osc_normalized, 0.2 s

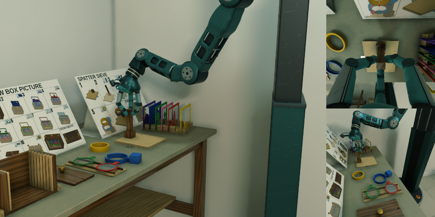R 525 -134 124, -1 0 -100, -73 -69 0, 17, tips 0 -17 151, 16 9 151, -12 7 150. Base. Camera -68 1559 536, 25 -94 -21, -97 -26 1

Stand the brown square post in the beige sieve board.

[0.000, 0.000, -0.065, 0.000, 0.000, 0.000, 0.97, 0.000, 0.000, 0.000, 0.000, 0.000, 0.000, 0.000, 0.000, 0.000, 0.000, 0.000, 0.000]
